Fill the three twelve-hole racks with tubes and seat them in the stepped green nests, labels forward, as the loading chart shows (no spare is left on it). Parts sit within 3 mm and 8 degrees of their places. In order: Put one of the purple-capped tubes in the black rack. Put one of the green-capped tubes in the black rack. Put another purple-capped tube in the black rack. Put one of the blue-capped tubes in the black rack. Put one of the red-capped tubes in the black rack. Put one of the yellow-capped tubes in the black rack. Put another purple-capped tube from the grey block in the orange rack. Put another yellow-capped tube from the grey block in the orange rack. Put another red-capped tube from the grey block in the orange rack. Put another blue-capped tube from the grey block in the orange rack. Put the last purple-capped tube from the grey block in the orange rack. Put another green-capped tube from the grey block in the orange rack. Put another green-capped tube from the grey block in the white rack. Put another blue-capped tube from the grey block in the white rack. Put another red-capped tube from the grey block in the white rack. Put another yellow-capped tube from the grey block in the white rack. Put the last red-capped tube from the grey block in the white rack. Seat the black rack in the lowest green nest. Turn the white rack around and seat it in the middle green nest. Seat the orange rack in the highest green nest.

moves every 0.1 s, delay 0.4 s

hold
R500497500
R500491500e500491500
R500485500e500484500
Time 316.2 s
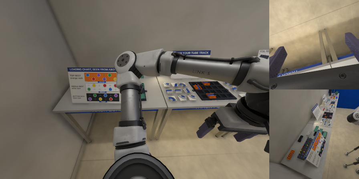C542 R570585278500600500400500509110e496547326

R500484500e500482500
R500490500e500489500
R500496500
hold
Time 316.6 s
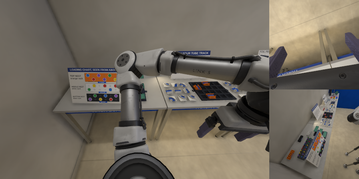C542 R570585278500600500400500509110e496547326

hold
hold
hold
R501500502
R504501507501499498500
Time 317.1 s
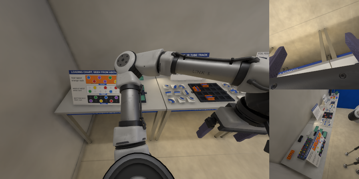C542 R570585278500600500400500509110e496547326

R509503515503497496500
R513505523504496494500e492501500
R516506532506495493500e489501500
R518507542508494491500e486503500
R519508551510493489500e483505499
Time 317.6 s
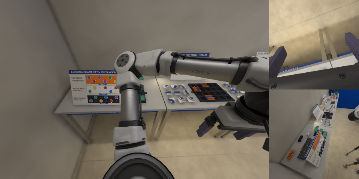C542 R572586281503600502400503507110e495547327

R518507561512493489500e480505499
R514506571515493489500e479506498
R510505580518493489500e477507498
R502504587521493490500e474507496
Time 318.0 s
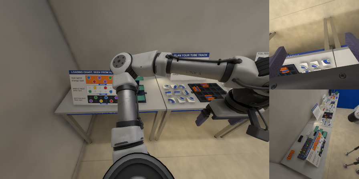C542 R579589297514598513401515500110e490549327

R494501592524493492500e473506495
R484498594526494495500e472507494
R475495595528495497500e472508493
R466493593529496500500e470508491
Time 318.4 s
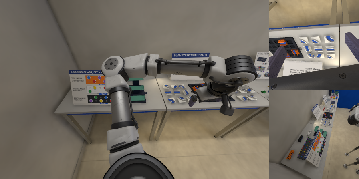C542 R584591329526589537405530495110e481552326

R458491587529496504500e471509491
R451490580529497507500e471508489
R447489572528498510500
R445490562527499513500
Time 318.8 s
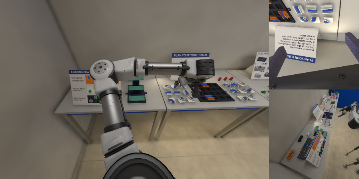C542 R575589368526568569406535501110e469555323

R445490553525499516500
R447492544522500517500
R450494536520500518500
R455496527517501518500e480505487
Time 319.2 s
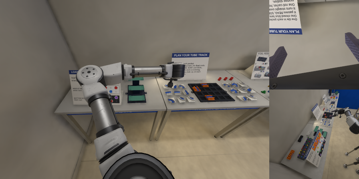C542 R551585400515536592402517509110e458558318

R460498521515501517500e483504488
R465499516512501515500e485504489
R471502512510501513500e489505492
R477502508508500511500e490505493
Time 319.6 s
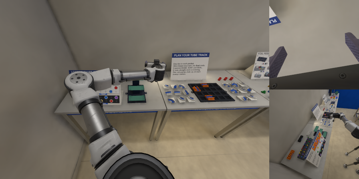C542 R533582413509516598401492511110e449561313

R483501505505500509500
R490501503503500506500
hold
hold
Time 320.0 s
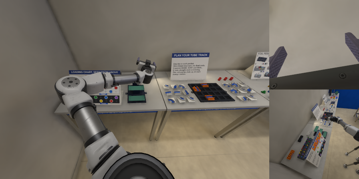C542 R520583419508502600405470508110e444563309

R500500500500500500500
hold
hold
Re497510500
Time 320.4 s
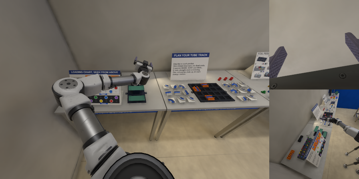C542 R518583419508500600406466508110e443563308

Re492531500
Re492545501
R501501500
hold
R502499500
hold
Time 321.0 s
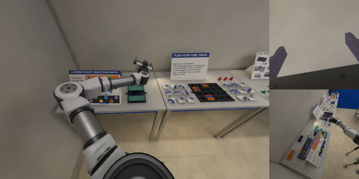C542 R518583419508500600406466508110e440573308

R501500500
hold
hold
R501500500
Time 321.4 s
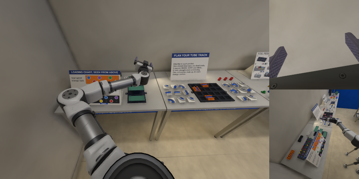C542 R518583419508500600406466508110e440576308

hold
R501500500
hold
hold
hold
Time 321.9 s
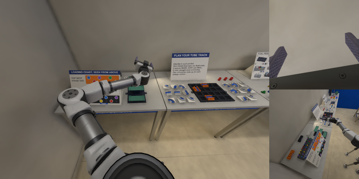C542 R519583419508500600406466508110e440576308

R501499500
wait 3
R500501500
hold
hold
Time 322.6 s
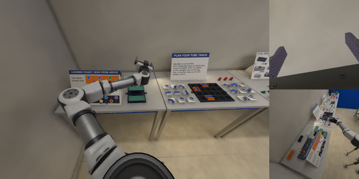C542 R519583419508500600406466508110e441576309

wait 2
R501498500
R502495501500500498500
R504492501500500496500
R506489501500499494500
R507485501501499493500
R508482501501499491500e506509506
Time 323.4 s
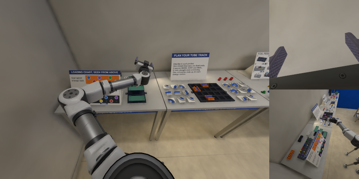C542 R520582419508500600406467508110e441576309

R508480502501498490500e507511507
R509478502500498488500e510510509
R509476501500498486500e511512511
R509475500499498484500e512513510
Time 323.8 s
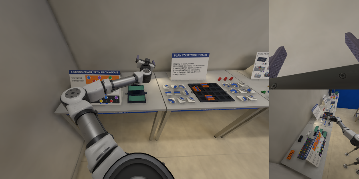C542 R522577420508499600404474507110e443577311

R507475500499497483500e513513510
R506475500498497482500e514514510
R504476500497497480500e517517511
R502478500496497478500e518517511
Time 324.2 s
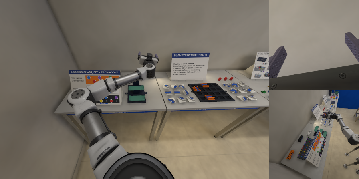C542 R525568420504498600400493504110e447582315

R500480499494497477500e519516511
R498484499493498476500e520519510
R497488499491498476500e523521510
R494495500490497475500e524521509
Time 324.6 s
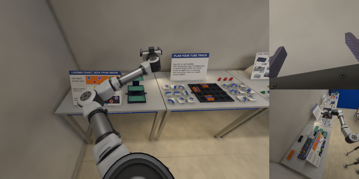C542 R527557420500502600403524500110e454589319

R493501500488498473500e525522508
R493508500486498473500e526523507
R493515499483499473500e528524506
R493520498482500473500e528524504
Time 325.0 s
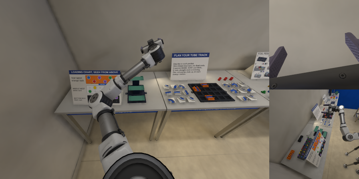C542 R526552420500514599417556492110e463596324

R493512502487499478500e533520505
R494488511500495491500e540513507
R494466516510492504500e546502510
R493457516514489511500e547496509
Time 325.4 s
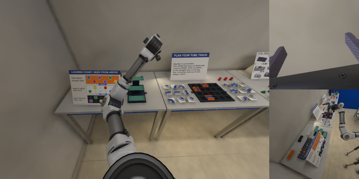C542 R523556419507533594441577478110e474606326

R491458513513487514500e548494507
R490464509511486515500e549495504
R490471506508486516500e550496501
R492478502505485516500e551496498
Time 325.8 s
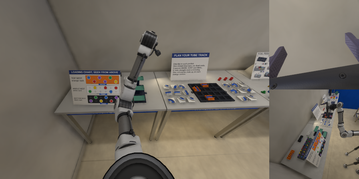C542 R520548425501529596449583476110e492608329

R495483492503484509500e554496494
R498487478502483496500e557495490
R499495467501483484500e559494486
R498505462500482477500e558494482
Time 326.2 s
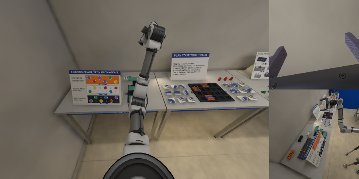C542 R516538428482518597439575474110e512606330

R498517461497481476500e556494478
R499528460494481476500e554494474
R502538458492481477500e552496470
R502542454489481481500e550494467
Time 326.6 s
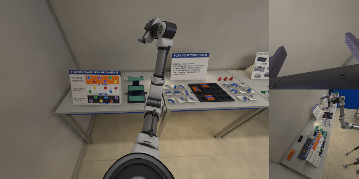C542 R515536419463521590454581462110e535605325

R496534452483488491500e545487468
R487517457480500501500e535478475
R480506464479509507500e525472483
R479504469479513509500e519474486
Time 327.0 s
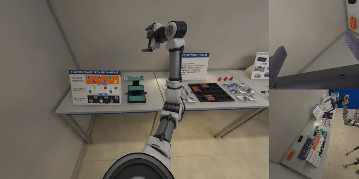C542 R516550403453544576494585447110e557603313

R481508471479516509500e516476487
R484512472480517508500e516476485
R487517472480517507500e514478486
R490520473480518507500e514479484
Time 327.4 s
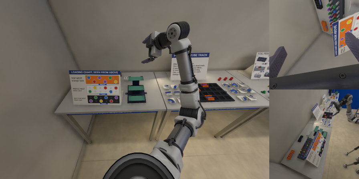C542 R510559386454564562488564424110e568594305

R492524474480520506500e513480485
R495524474481521504500
R497527473481521503500e510482485
R500527474481521503500e511478482
